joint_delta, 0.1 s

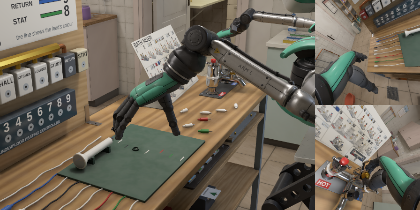R joints 88 82 -81 80 77 -50 3, 553 -575 163, 8 -18 -98, 99 -6 9, 19, tips 14 30 124, 24 64 125, 6 65 125, -10 40 61, -21 40 55. L joints 101 121 -69 130 82 -81 36, 312 494 273, 1 0 -100, -88 -47 -1, 96, tips 15 12 123, 21 -106 124, 4 -106 125, -13 -107 122, -28 -104 102. Torso joints 273. Base. Camera -101 1195 648, 45 -81 -36, -88 -48 0

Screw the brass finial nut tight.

R552467439538300397836485t502516495i499493498m500492497r500500498l500499499 L499500498500499502500500 T501 B500500500
